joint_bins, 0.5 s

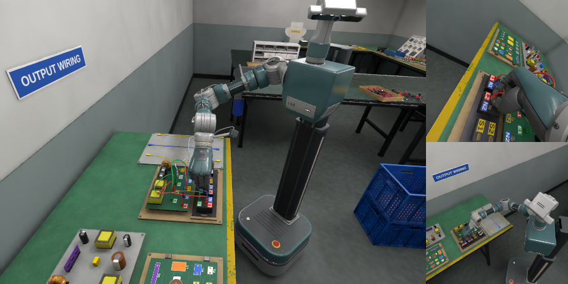R joints 58 34 -64 97 61 -58 15, 576 13 868, -2 13 -99, 74 67 7, 0, tips 12 37 123, 17 56 125, 7 45 63, -10 43 56, -22 42 51. Torso joints 654. Base. Camera 942 457 1425, -55 -64 -54, -78 62 5

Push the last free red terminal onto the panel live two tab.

127 128 128 127 128 129 127 0 128 128 128 128 128 128 128 128 128 128 128 128 128 128 128 128 128 128 128
